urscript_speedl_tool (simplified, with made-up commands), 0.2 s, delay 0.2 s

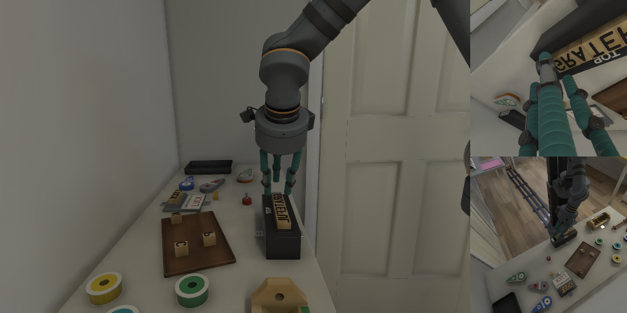R 91 225 594, 3 88 47, -4 47 -88, 37. Base. Camera 320, -1 25 97, 100 4 0

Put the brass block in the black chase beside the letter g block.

speedl(in_tool([-0.065, -0.062, 0.017, 0.04, -0.36, -0.52]), a=5)
rq_move(187)
set_base([0.000, 0.000, 0.00])
